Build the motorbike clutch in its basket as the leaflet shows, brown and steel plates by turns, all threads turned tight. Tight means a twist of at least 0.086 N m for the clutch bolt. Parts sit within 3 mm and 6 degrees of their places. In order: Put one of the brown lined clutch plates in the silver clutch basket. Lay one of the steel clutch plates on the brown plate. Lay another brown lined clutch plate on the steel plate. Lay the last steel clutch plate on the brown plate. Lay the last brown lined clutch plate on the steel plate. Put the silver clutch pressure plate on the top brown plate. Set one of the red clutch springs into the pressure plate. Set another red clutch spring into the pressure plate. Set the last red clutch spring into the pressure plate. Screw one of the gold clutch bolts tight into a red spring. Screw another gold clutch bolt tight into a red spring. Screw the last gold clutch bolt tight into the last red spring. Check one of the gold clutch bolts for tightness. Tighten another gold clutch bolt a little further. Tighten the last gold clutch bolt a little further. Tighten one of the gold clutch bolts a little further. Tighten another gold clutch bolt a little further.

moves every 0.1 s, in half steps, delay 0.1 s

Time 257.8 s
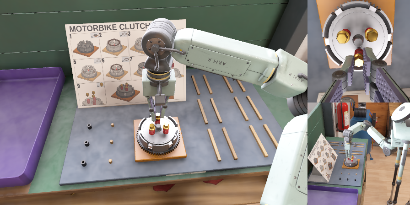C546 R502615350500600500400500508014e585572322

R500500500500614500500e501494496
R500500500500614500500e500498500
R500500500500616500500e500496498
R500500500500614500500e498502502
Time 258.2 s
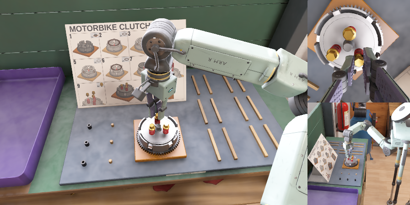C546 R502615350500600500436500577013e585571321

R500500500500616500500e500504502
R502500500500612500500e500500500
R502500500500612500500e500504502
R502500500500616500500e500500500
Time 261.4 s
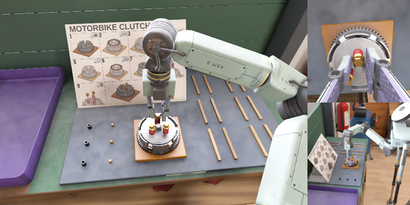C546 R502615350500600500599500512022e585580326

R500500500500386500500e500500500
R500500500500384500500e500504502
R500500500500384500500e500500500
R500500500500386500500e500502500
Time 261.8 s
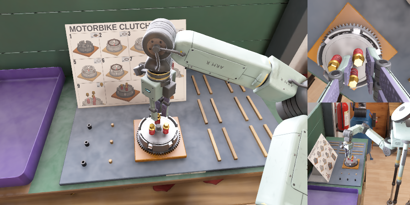C546 R502615351500600500559500580022e585580326

R500500500500386500500e501492496
R500500500500384500500e500500500
R500500500500386500500e500496498
R500500500500386500500e499508504
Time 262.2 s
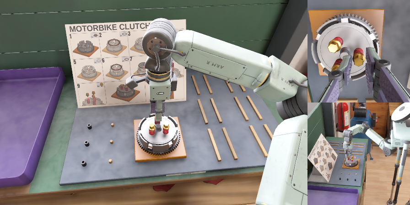C546 R502615350500600500483500599022e585580326

R500500500500384500500e502498498
R500500500500386500500e499508504
R500500500500384500500e500496498
R500500500500384500500e500500500
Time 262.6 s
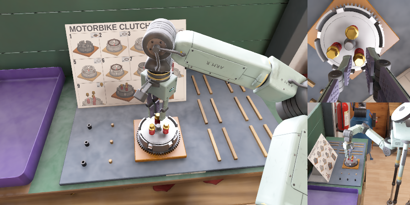C546 R502615350500600500417500555022e585580326

R500500500500384500500e501492496
R500500500500386500500e498502502
R500500500500386500500e500500500
R500500500500386500500e499512506
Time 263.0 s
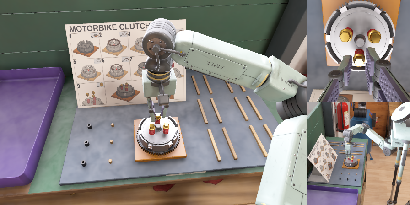C546 R502615350500600500403500477022e585580326

R500500500500392500500e500498500
R500500500500430500500e501492496
hold
R500500500500496500500
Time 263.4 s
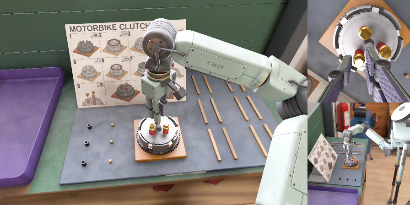C546 R502615350500600500433500425022e585580326

hold
R500500500500504500488
R500500500500530500500
R500500500500560500500
R500500500500588500500
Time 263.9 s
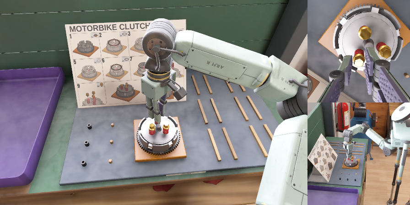C546 R502615350500600500428500430017e585579325

R500500500500604500500e503452474
R500500500500614500500e501472484
R500500500500618500496
R500500500500614500504e500498498
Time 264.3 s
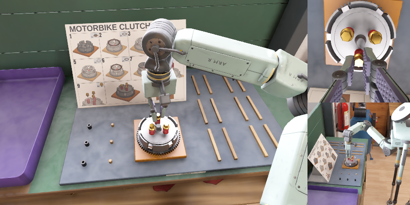C546 R502615350500600500400500492014e585572322

R500500500500614500500e500500500
R500500500500614500500e499506504
R500500500500614500500e500502502
R500500500500614500500e500500500
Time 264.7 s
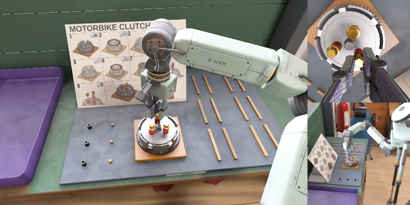C546 R502616350500600500426500567013e585572321

R500500500500616500500e500504502
R502500500500616500500e502502500
R502500500500616500500e500502502
R502500500500616500500e501492496
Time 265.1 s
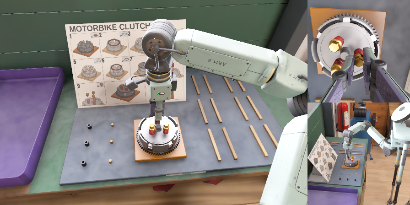C546 R502616350500600500497500600013e585572321

R500500500500616500500e498496498
R502500500500616500500e500502502
R502500500500616500500e500500500
R502500500500616500500e500502502
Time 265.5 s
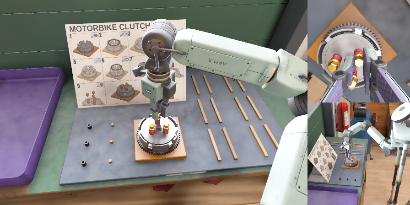C546 R501616350500600500570500571013e586572321

R502500500500616500500e498500500
R502500500498616500500e498502502
R502500500498616500500e500504502
R502500500500616500500e500498500
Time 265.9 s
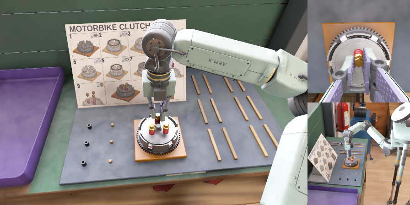C546 R501616350500600500600500497013e586572321

R502500500500614500500e500496498
R502500500500616500500e499492496
R502500500500616500500e498502502
R502500500500618498500e499490496
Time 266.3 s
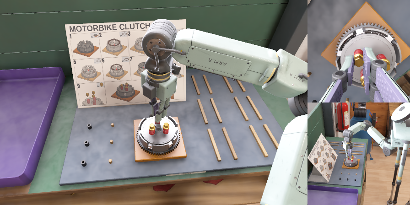C546 R502616350499600500567500426013e586572321

R500500500500610500500
R500500500500572500500
hold
hold
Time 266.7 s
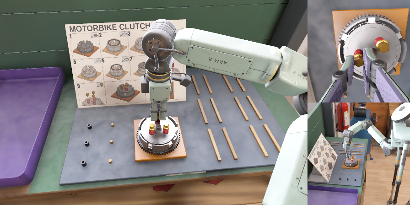C546 R502616350500600500503500400013e585568319

hold
R502500500500470500510
R502500500500438500508
R500500500500410500500e499542524
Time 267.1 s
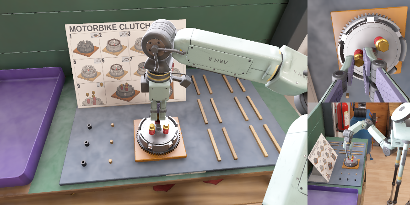C546 R502616350500600500507500400014e586568319

R498500500500398498500
R498500500500390500500
R500500500500388500500
R500500500500388500500e498522512
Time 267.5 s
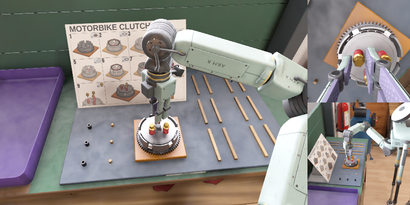C546 R502616350500600500569500428022e585577324

R500500500500388498500
R500500500500388498500e498498500
R500500500500388500500e500502500
R500500500500386500500e501492496
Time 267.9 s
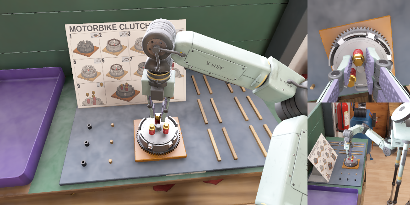C546 R502616350500600500600500498022e585581326

R500500500500386500500e502506502
R500500500500388500500e502498498
R500500500500388500500e500506502
R500500500500388500500e500494498
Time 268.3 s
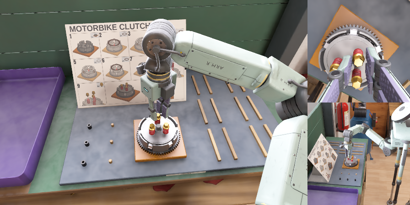C546 R502616350500600500571500570022e585581326

R500500500500386500500e500504502
R500500500500388500500e500496498
R500500500500386500500e499510504
R500500500500388500500e500496498
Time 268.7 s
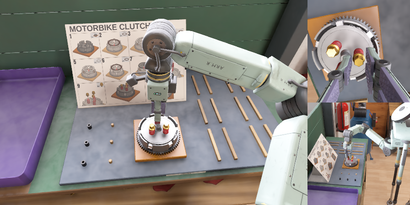C546 R502616350500600500499500600022e585581326

R500500500500386500500e502498498
R500500500500386500500e501490496
R500500500500386500500e500500500
R500500500500390500500e500498498
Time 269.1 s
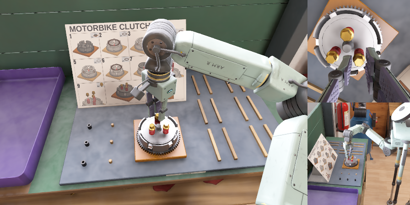C546 R502616350500600500428500569022e585580326

R500500500500388500500e500504502
R502500500500386500500e500498500
R500500500500388500500e500504502
R500500500500386500500e498498500
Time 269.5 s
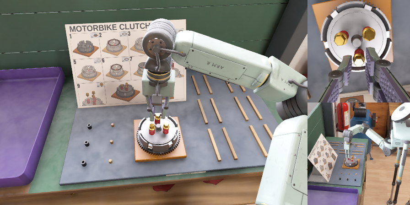C546 R502616350500600500400500498022e585580326

R500500500500394500500
R500500500500434500500
R500500500500472500500
R500500500
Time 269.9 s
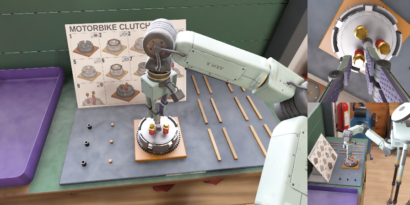C546 R502616350500600500424500435022e584582327

hold
R500500500500506500488
R500500500500530500500
R500500500500560500500e505470485
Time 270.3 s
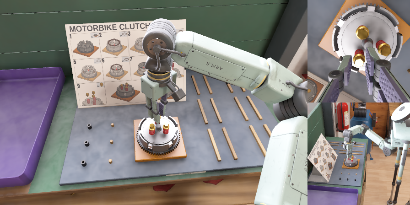C546 R502616350500600500425500434021e584583327

R500500500500586500500
R500500500500604500500
R500500500500612500500
R500500500500612500496e500476488
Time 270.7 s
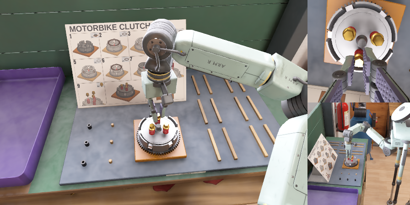C546 R502616350500600500401500483013e585576323

R500500502500614500505e500482490
R500500502500612500500e498498500
R500500502500614500500e500498498
R500500502500612500500e500502502
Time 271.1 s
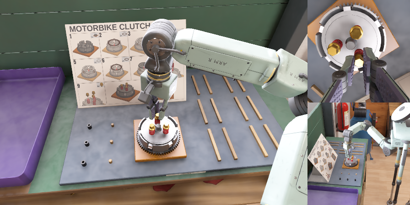C546 R502616350500600500419500559013e586572321

R502500502500612500500e500504502
R502500502500610498500e500500500
R502500500500614498500e498498500
R502500500500612500500e498494498
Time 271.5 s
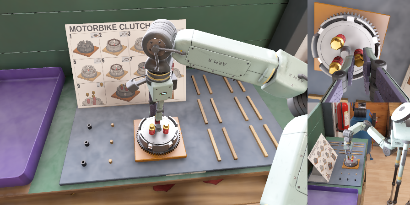C546 R501616350500600500485500599013e585572321

R502500500500614500500e502504502
R502500500500612500500e500502500
R502500500500612498500e500504502
R502500500500612498500e498494498
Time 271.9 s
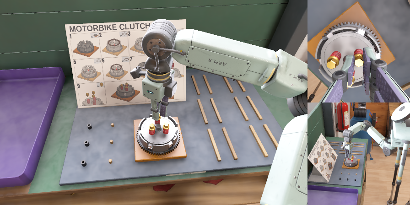C546 R501616350499600500560500580013e586572321

R502500500500612500500e500496498
R502500500500612500500e500502500
R502500500500612500500e500500500
R502500500500610500500e499506504
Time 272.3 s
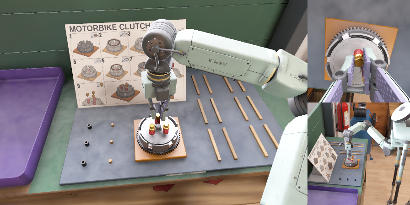C546 R501616350500600500599500513013e586572321

R502500500500610500500e498494498
R502500500498614500500e498500502
R502500500498614500500e498496500
R502500500500612500500e498502502
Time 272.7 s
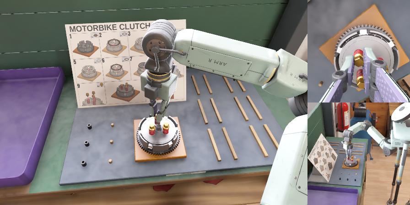C546 R502616350500600500579501439013e586572321

R500500500500610498500
R500500500500604498500e497470483
R500500500500568500500
hold
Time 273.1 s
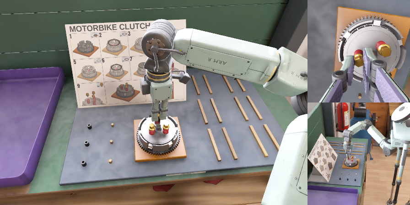C546 R502616350500600500514500401013e585569319

hold
R500500500500500500500
R500500500500496500510
R500500500500470500508
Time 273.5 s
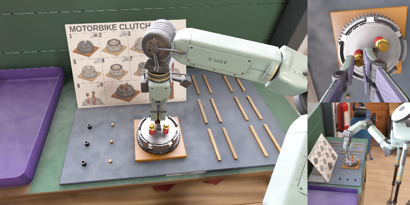C546 R502616350500600500501500400013e585568319

R500500500500440500500
R500500500500414500500
R500500500500398500500
R500500500500390500500e496550528
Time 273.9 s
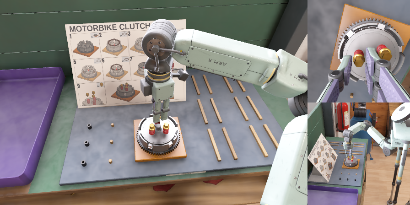C546 R502616350500600500546500411021e586572321

R500500500500388500500
R500502500500388500500e495526515
R500502500500390500500e497510505
R500500500500390500500e500500500
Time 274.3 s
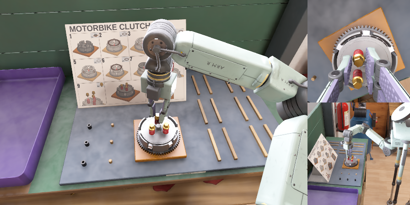C546 R502616350500600500595500470021e585580326

R500500500500388500500e500504502
R500498500502388500500e501490496
R500500500502386500500e500500500
R500500500500386500500e501492496
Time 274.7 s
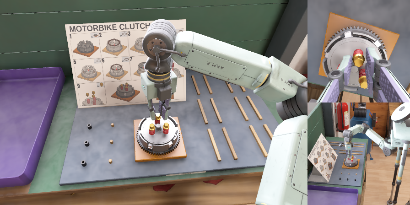C546 R502616350500600500588500547022e585580326

R500502500500390500500
R500500500500388500500e500496498
R500500500500386500500e500504502
R500498500500388500500e501492496
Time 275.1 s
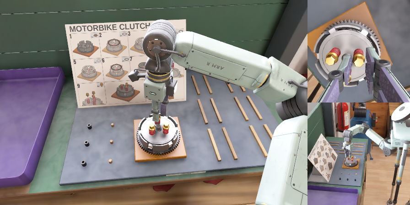C546 R502616350500600500529500596021e585581326

R500500500500386500500e500506502
R500500500500390500500e500496498
R500500500500388500500e499506504
R500500500500388500500e500494498
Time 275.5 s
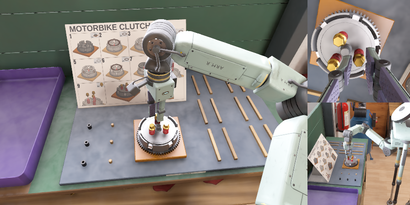C546 R502616350500600500451500587021e585581326

R500500500500390500500e500504502
R500500500500388500500e500496498
R500500500500386500500e500506502
R500500500500388500500e500496498
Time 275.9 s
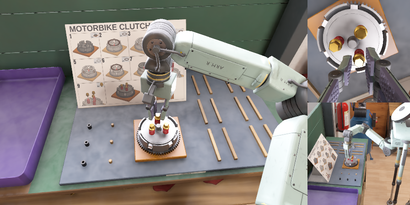C546 R502616350500600500404500527022e585581326

R500500500500388500500e500504502
R500500500500388500500e500494498
R500500500500396500500e500504502
R500500500500430500500
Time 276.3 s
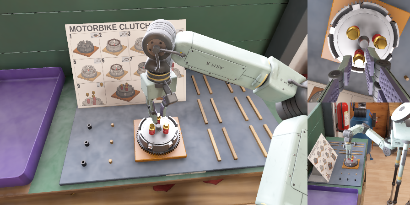C546 R502616350500600500413500452022e585581326

R500500500500470500500
hold
hold
R500500500500530500479
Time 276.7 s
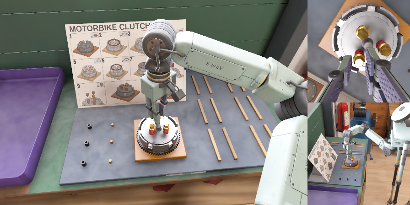C546 R502616350500600500425500434022e584582327

R500500500500562500500
R500500500500590500500
R500500500500606500500e505454475
R500500500500612500500
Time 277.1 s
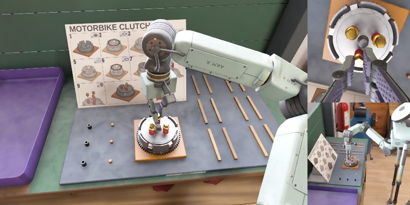C546 R502616350500600500403500474014e585578325

R500500500500612500500e503476486
R500500500500610500500e501494496
R500500500500612500500e500504502
R500500500500614500500e500504502
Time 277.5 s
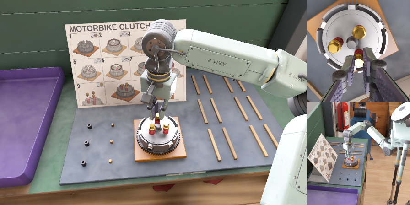C546 R502616350500600500414500550013e585572321

R500500500500612500500e500500500
R500500500500610500500e500498500
R502500500500612500500e500496498
R502500500500612500500e500504502
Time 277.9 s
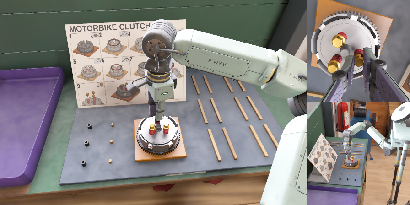C546 R502616350500600500475500597013e586572321

R502500500500612500500e500502500
R500500500500614500500e500504502
R500500500500616500500e498494498
R502500500500614500500e500498500
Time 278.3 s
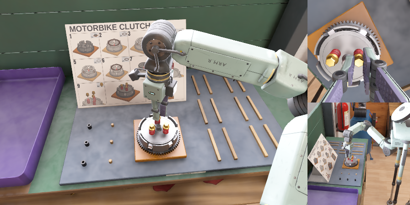C546 R502616350500600500551500586013e586572321

R502500500500614500500e500502502
R502500500500612500500e500500500
R502500500500610500500e500506502
R502500500500614500500e500496498
